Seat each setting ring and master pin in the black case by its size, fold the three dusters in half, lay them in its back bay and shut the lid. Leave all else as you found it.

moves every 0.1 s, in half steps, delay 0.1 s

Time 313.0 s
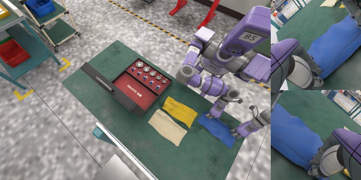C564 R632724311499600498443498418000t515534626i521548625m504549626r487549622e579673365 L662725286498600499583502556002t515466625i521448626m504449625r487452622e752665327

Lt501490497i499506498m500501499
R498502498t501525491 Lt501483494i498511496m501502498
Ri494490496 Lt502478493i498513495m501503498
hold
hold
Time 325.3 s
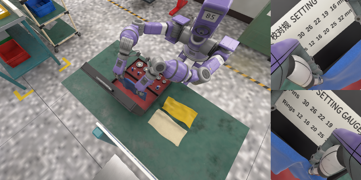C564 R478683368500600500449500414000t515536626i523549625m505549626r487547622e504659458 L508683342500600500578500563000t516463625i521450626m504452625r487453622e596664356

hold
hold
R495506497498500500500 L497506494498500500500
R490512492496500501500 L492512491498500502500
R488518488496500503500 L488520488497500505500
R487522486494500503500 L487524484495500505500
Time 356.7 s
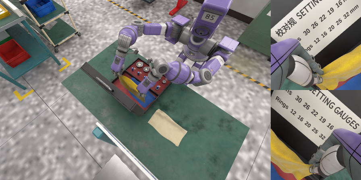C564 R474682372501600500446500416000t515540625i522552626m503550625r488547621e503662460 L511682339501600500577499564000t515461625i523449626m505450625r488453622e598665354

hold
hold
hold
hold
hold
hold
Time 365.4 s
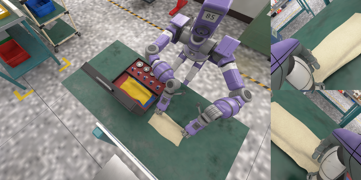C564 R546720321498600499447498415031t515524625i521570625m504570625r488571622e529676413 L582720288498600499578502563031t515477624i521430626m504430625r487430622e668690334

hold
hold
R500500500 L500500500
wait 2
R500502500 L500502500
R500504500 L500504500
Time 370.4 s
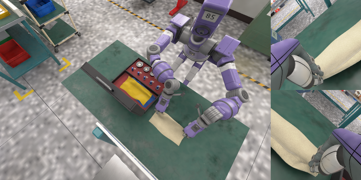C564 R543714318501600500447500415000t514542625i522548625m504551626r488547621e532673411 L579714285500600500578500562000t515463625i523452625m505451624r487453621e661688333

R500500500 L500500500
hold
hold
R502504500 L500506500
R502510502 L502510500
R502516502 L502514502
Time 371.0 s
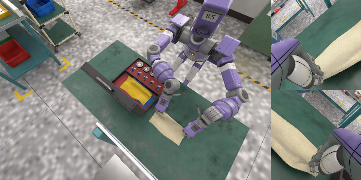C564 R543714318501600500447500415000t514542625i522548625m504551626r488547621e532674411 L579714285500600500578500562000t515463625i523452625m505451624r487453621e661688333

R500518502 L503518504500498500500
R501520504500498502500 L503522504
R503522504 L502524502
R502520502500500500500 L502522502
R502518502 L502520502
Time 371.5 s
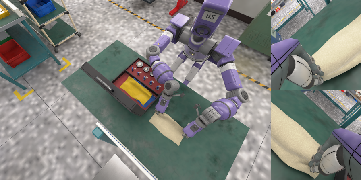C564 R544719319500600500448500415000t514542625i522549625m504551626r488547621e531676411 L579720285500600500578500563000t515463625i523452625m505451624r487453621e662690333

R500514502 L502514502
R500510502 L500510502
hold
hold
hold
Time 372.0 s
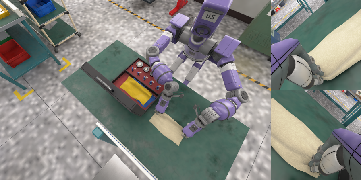C564 R544722319500600500448500415000t514543625i522549625m504551626r488547621e531678412 L580723286500600500578500563000t515463625i523452625m505452624r487453621e663692334

Rt503515494i498492497m500496498r500502501
Rt502500498i500507501m500507499r499512502
Rt501482500i500520501m500519500r499522501
Rt502477501i500522501m499526503r500523500
Rt500479500i500520499m500517500
Ri500511498r501508499
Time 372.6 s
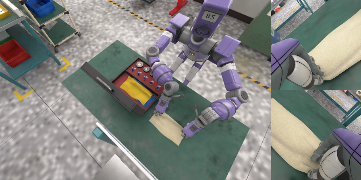C564 R544722319500600500448500415029t515526625i521568627m503572627r487570623e531678412 L580723286500600500578500563000t515463625i523452625m505452624r487453621e663692334

Ri500504499
Rt500499500
hold
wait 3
R500498500
R502496502498500500500
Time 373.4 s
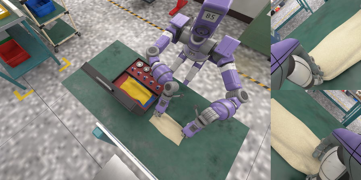C564 R544722319500600500448500415040t515519624i521574625m504575625r488574622e531678412 L580723286500600500578500563000t515463625i523452625m505452624r487453621e663692334

R503492504e494488503
R503488504496500503500
R505486505496500503500
R505486505
R503488504498500502500
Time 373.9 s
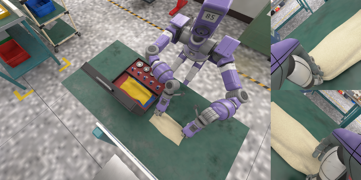C564 R545719320498600497447497415040t515519624i521574625m504575625r488574622e529676413 L580723286500600500578500563000t515463625i523452625m505452624r487453621e663692334

R502492502
R502496502498502500500
hold
R498500500500500500500
hold
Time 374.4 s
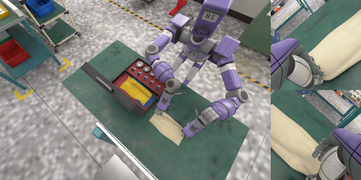C564 R546718321498600496447495415040t515519624i521574625m504575625r488574622e529675413 L580723286500600500578500563000t515463625i523452625m505452624r487453621e663692334

R500500500
R502502502
R503502506
R506504509
R508506511
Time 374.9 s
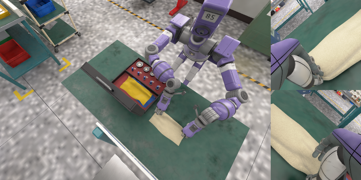C564 R546718322497600496447495415040t515519624i521574625m504575625r488574622e529675413 L580723286500600500578500563000t515463625i523452625m505452624r487453621e663692334

R508510513
R508514513498500500500
R506516509
R503516506
R502514502
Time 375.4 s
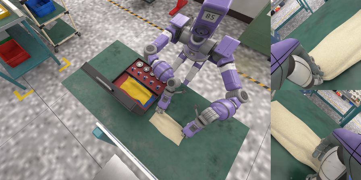C564 R548722325497600495447494415040t515519624i521574625m504575625r488574622e527678415 L580723286500600500578500563000t515463625i523452625m505452624r487453621e663692334

R500512500
R500506500
R500502500
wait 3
R500502500
R500504500
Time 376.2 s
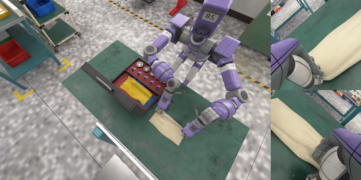C564 R548724325497600495447495415040t515519624i521574625m504575625r488574622e527679415 L580723286500600500578500563000t515463625i523452625m505452624r487453621e663692334

R500506500
R500506498
R500506498
R500504500
R500506500
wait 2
Rt501505500i500495500m500496500r500495500
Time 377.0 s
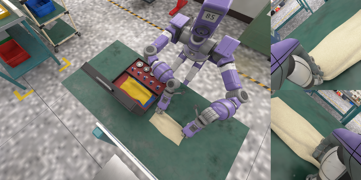C564 R548725324497600495447495415040t514519624i521574625m504575625r488574622e527679415 L580723286500600500578500563000t515463625i523452625m505452624r487453621e663692334

R497504496
R495504495i500494500m500496500r500495500
R495504493t501505500i500494500m500496500r500495500
R495504493t500505500i500494500m500496500r500495500
R495504493t500505500i500494500m500496500r500495500
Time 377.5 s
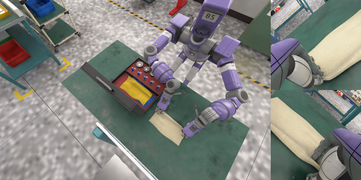C564 R547725323498600496447495415032t515521624i521566626m504569625r488567622e527679415 L580723286500600500578500563000t515463625i523452625m505452624r487453621e663692334

R495504493t500506500i500494500m500496500r500494500
R495504493t500507500i500494500m500496501r500495500
R495504493t500507500i500494500m500496501r500494500
R495504493t500508500i500494500m500495500r500494500
R495504493t500508500i500494500m500494500r500494500
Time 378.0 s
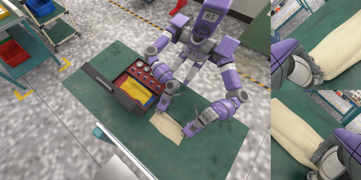C564 R546724322498600495447495415019t515526625i521557626m504562626r488559622e528680414 L580723286500600500578500563000t515463625i523452625m505452624r487453621e663692334

R495504493t500508499i500494499m500494499r500494500
R495504493t500509499i500493499m500495500r500494500
R495504493t500509499i500494499m500495500r500494500
Rm500495500r500494499
Rt501508499m500495500
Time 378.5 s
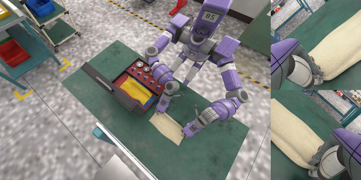C564 R545725320497600495447495415003t514533625i522549625m504554626r488550622e529680413 L580723286500600500578500563000t515463625i523452625m505452624r487453621e663692334

R498504498m500494500
Rt501505498m500494499
Rt501511497i499495498m500498498
Rt501518495i499491497m501496498
Rt501524492i498488495m501495497
Rt501523492
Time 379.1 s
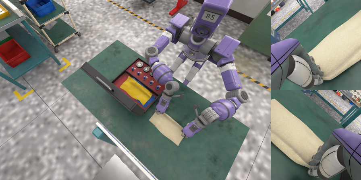C564 R545725320497600495447494415000t516535625i522549625m504551625r488547621e529680413 L580723286500600500578500563000t515463625i523452625m505452624r487453621e663692334

R498504500
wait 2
R496494499502500500500 L500490498
R494480499504500499500 L500478498
R493466497504502497500 L500464500
R493456493504502497500i499488495 L500456500
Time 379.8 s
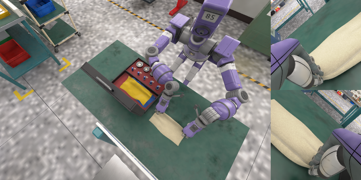C564 R545723320498600497447496415000t515535626i521549625m504550625r488547621e530679412 L580721285500600500578500563000t515463625i523452625m505452624r487453621e663691334

R492446491506502497500 L498448498
R490444492 L495444497e487470494
R491442493502500500500 L495442495
R493442493502500500500 L493444493
R493444493 L491444493
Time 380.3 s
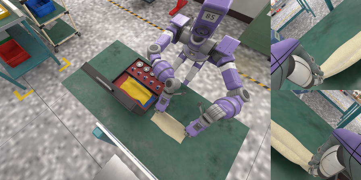C564 R542708318500600500446500416000t516536625i522548625m504550625r488547621e533671410 L579707285500600500578500563000t515463625i523452625m505452624r487453621e660685332

R491442493 L491442495498500500500
R489442498e511462496 L488442500
R486442502e507460503 L485444505
R481444509 L482448513
R479448518 L479452520
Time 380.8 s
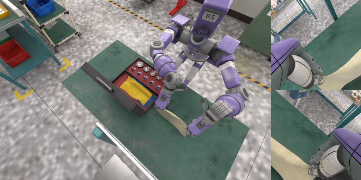C564 R539691317500600501446500416000t516536625i522548625m504550625r488547621e536660410 L575690285500600500578500563000t515463625i523452625m505452624r487453621e651676331

R474454525 L474458527
R471460531 L469462534
R467470534 L466472536
R464478537 L460482537
R458486540 L458490538
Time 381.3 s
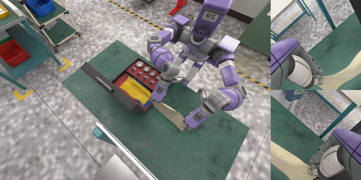C564 R532681324500600500446500416000t516536625i522548625m504550625r488547621e531657415 L568680292500600499578500563000t515463625i523452625m505452624r487453621e645672332

R456492540 L456494540
R456498540 L458498540e474494504
R456500540 L458500540e472492505
R456500538 L456500538e473494507
R456500538e470502540 L456500538
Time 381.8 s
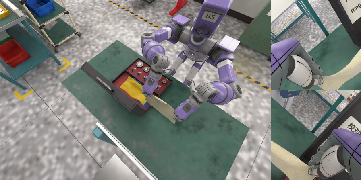C564 R521679335500600500446500416000t516536625i522548625m504550625r488547621e521658424 L557679303500600499578500563000t515463625i523452625m505452624r487453621e638670333

R456500540e471500544 L458500538
R456500540 L458500540
R456500538 L456502538
R456500538 L454502538
R456502538 L456502536
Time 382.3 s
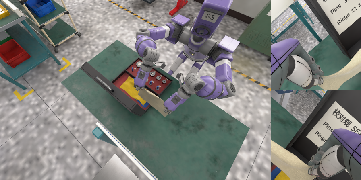C564 R509679346500600500446500416000t516536625i522548625m504550625r488547621e513659435 L545679313500600499578500563000t515463625i523452625m505452624r487453621e628669335

R454502536 L456500536
R454502536 L456502536
R454502536 L454502536
R454504536 L453502535
R451504535e487504533 L453504535
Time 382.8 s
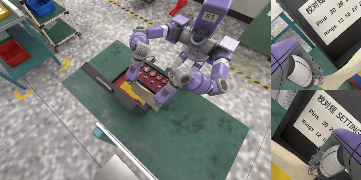C564 R496679356500600500446500416000t516536625i522548625m504550625r488547621e508662445 L532679323500600500578500563000t515463625i523452625m505452624r487453621e617667340

R451504533e489500532 L453506535
R451504535 L451504535
R453504535 L453504533
R453504533 L455504532
R458504530 L460504529
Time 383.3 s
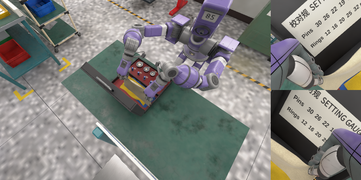C564 R481681366500600501446500416000t516536625i522548625m504550625r488547621e504664454 L518681333500600500578500563000t515463625i523452625m505452624r487453621e604665349

R466502524 L466502524
R475502519 L474502517
R482502513 L482502513
R489500506 L491502506
hold
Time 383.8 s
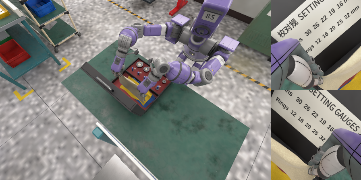C564 R474681371500600500446500416000t516536625i522548625m504550625r488547621e504664457 L511681339500600500578500563000t515463625i523452625m505452624r487453621e599664354

L500500500
R502500500
hold
hold
hold
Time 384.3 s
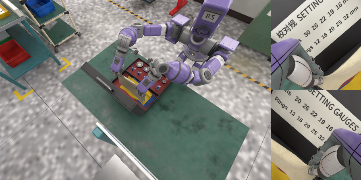C564 R474681371500600501446500416000t516536625i522548625m504550625r488547621e504664457 L510681339500600499578500563000t515463625i523452625m505452624r487453621e598664354

hold
hold
hold
hold
hold
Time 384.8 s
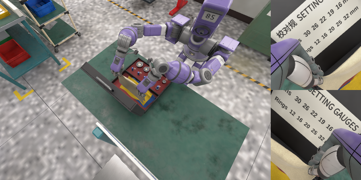C564 R474681371500600501446500416000t516536625i522548625m504550625r488547621e504664457 L510681339500600499578500563000t515463625i523452625m505452624r487453621e598664354

hold
hold
R498508498496500501500 L498506498498500502500e507502495
R495514497492500503500 L495514495495500507500e510510488
R493520495489500508500 L493522493494500511500e515518481
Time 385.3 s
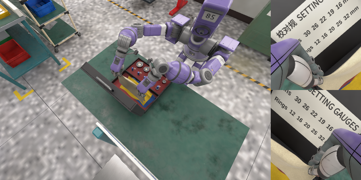C564 R473682371499600499446498416000t516536625i522548625m504550625r488547621e504665458 L510682338499600498578502563000t515463625i523452625m505452624r487453621e599664354

R492524491485500509500 L490526492490500512500e519524480
R490528490483502509500 L490524490488500514500e515532483
R490524488482502511500 L488522488487500517500e519532482
R490522488480500514500 L490522488487500519500e517530483
R490522490482498511500 L492522487487500517500
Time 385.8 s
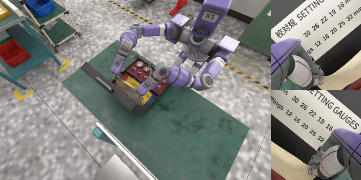C564 R471689368490598484446481418000t516536625i522548625m504550625r488547621e502671464 L507689335485598488576519562000t515463625i523452625m505452624r487453621e603671349

R498520500485500509500 L498522500490500514500
R510526512491500506500 L510526510493500509500
R518526519494500503500 L518526519
R518524521 L520524521
R518524521498500500500 L520524521500500500500
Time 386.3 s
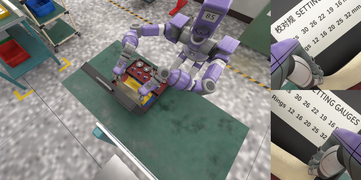C564 R472695370483595474448469420000t515536625i522548625m504550625r488547621e501677472 L508695337476595481574530560000t515463625i523452625m505452624r487453621e608679345

R520526521 L520526521498500500500
R522524523e502500534 L520524523498500502500
R520522523500500500500e503502530 L520522523
R520522523498500502500e504506532 L520522523
R520524523e505508530 L520522523498500500500
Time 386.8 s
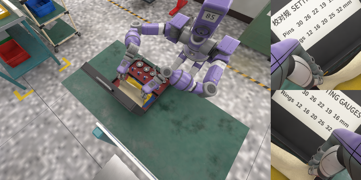C564 R477701375483595473448468421000t515536625i522548625m504550625r488547621e502679481 L514701343475595480573532560000t515463625i523452625m505452624r487453621e613684343

R520524523e505510528 L522526523
R520522523498500500500e505506530 L520522523
R522524523 L520526523500500500500
R520522523 L520520523498500502500
R520522523 L520520523e513510496
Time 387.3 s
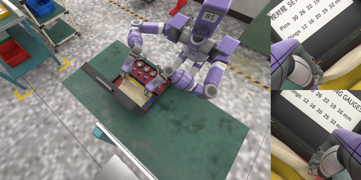C564 R483708382482594472448466421000t515536625i522548625m504550625r488547621e503681489 L519708349474594479573534559000t515463625i523452625m505452624r487453621e616689341

R520522523 L520524523e511508496
R518520521 L518520519
R515518516 L515518516
R510512510 L510512510
R508510509 L508510509
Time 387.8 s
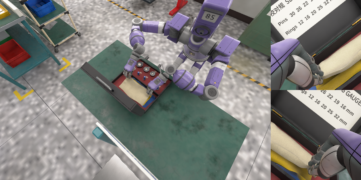C564 R488713387482594472448466421000t515536625i522548625m504550625r488547621e505682495 L524713354473594479573534559000t515463625i523452625m505452624r487453621e619692341

hold
hold
hold
R500500500498500500500
hold
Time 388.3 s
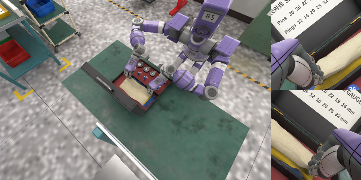C564 R488714388482594472448466421000t515536625i522548625m504550625r488547621e505682496 L525714355474594479573534559000t515463625i523452625m505452624r487453621e619693341

Ri497489495r500501500
Rt501515495i498496498m500501499r499505501 Lt501486495i498503498m500498500r500495501
Rt500501498i500509501m500511500r499515501 Lt500500498i499489502m499488501r499486501
Rt501491499i501516501m500516500r499517500 Lt500510499i500483500m499484501r500483500
Rt501488499i500518500m500515500r501512500 Lt501512500i499481500m500485501r501488500
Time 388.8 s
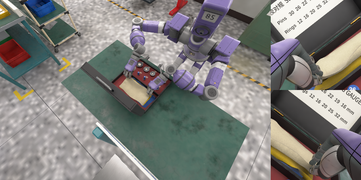C564 R489714388482594471448466421002t514538624i521553626m504556625r487556622e505683497 L525714355474594479573534559001t514462624i521448626m504445625r487444622e619693341

Rt500489500r501509500 Li499488498m500491501r501491499
Rt500496500i500505499m500503500 Lt500504500m500496500r500495500
Lt500501500i500499500
Ri500499500
hold
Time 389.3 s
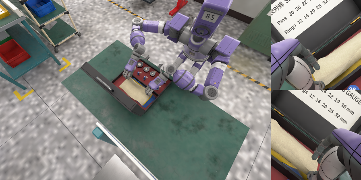C564 R489714388482594471448466421026t515526624i521567625m504567625r487568622e505683497 L525714355474594479573534559026t515474624i521433625m504433625r487432622e619693341

hold
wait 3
R500496500 L500498500
R500484500502500500500 L500488500502500500500
R502468500 L502476500502500498500
R502450500502500500500 L502464500503500495500
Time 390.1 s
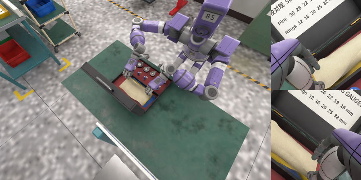C564 R489711388482594472448466421026t515526624i521567625m504567625r487568622e505682496 L525712355474594479573533560026t515474624i521433625m504433625r487432622e619692341

R502438498 L504456497505500493500
R505430495 L513450494505500493500
R509422492498502502500 L521448492505502493500e508464490
R508420490496502503500 L529450489505502493500e516464487
R506418489494502503500e494472479 L534452488505502493500
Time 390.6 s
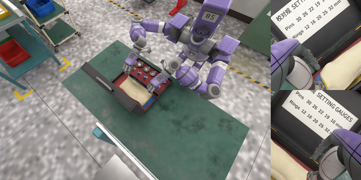C564 R490693387481594472448466422026t515526624i521567625m504567625r487568622e504678493 L529699354479596483575526560026t515474624i521433625m504433625r487432622e618685340

R508420486494504503500 L538458487505502493500
R507420483495504505500 L544462482505502495500
R504422477495504505500 L547470480503502495500
R502420475495504505500 L551478477504502497500
R501422473494504503500 L553484477502502498500
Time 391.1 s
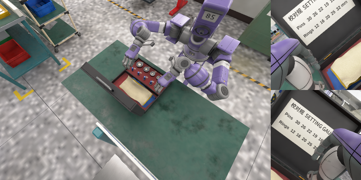C564 R491671382477592468447460425026t515526624i521567625m504567625r487568622e502671484 L540689350484598488578520560026t515474624i521433625m504433625r487432622e626679336

R501424469494504503500 L553488477502502498500
R498426468495504505500e504462453 L553488477502502498500
R498428468495506505500e506460454 L551488477501502496500
R498426468493506505500e508462454 L551488477501504496500
R498428466495504505500e511464449 L553488477
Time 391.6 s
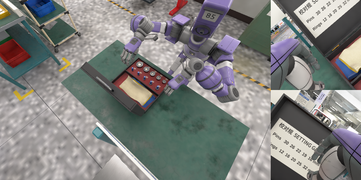C564 R491651374472589464445455430026t515526624i521567625m504567625r487568622e503661470 L555686344486598489579518558026t515474624i521433625m504433625r487432622e640678332

R500424465493504507500e514460453 L554486474502502498500
R500428467493504505500e517460456 L553488477502502498500
R498426468493506505500 L551488477502502498500
R498428468495506505500 L551490477502502498500
R499436470495504505500 L547488478502502498500
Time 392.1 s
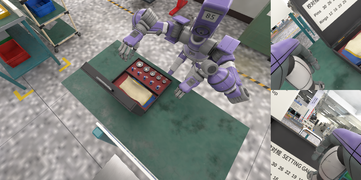C564 R490630364467586461444449435026t515526624i521567625m504567625r487568622e507651457 L569683337487599491581516556026t515474624i521433625m504433625r487432622e654678331

R498444474495502505500 L539490481502502498500
R499458482496502503500 L530494487
R500472488496502503500 L521496490
R501486494 L510498496
L502498500
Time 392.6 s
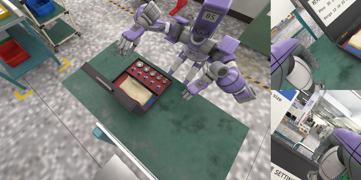C564 R490618359463583459445445438026t515526624i521567625m504567625r487568622e513643448 L578681333488599492582514556026t515474624i521433625m504433625r487432622e664678332

R498500500
hold
R500500498
R494502489498500502500
R486504480495500505500
R476506470493500505500
